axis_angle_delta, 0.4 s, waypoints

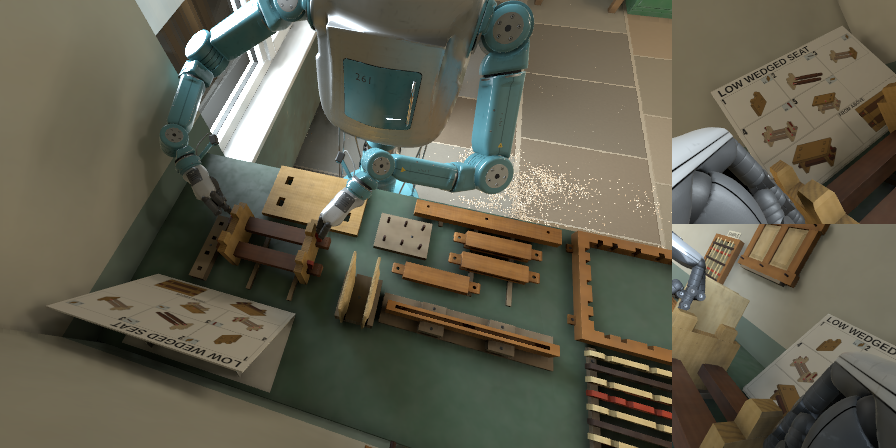R 523 -300 117, 15 47 -87, 70 57 43, 0, tips 21 45 80, 17 48 125, 6 44 74. L 503 -36 125, 30 -35 -89, -92 14 -36, 0, tips 21 -44 81, 17 -48 124, 6 -44 75. Base. Camera 798 152 860, -40 -19 -90, -34 94 -5

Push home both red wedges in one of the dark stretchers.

right position: 0.1 0.3 -0.9; rotation: 0.89 -0.46 0.00 0.5; thumb: 0.0 0.0 0.0; index: 0.0 0.0 0.0; middle: 0.0 0.0 0.0
left position: 0.2 -0.3 -0.8; rotation: -0.46 -0.89 -0.02 0.5; thumb: 0.0 0.0 0.1; index: 0.0 -0.1 0.1; middle: 0.0 0.0 0.0
base: 0.0 0.0 0.0
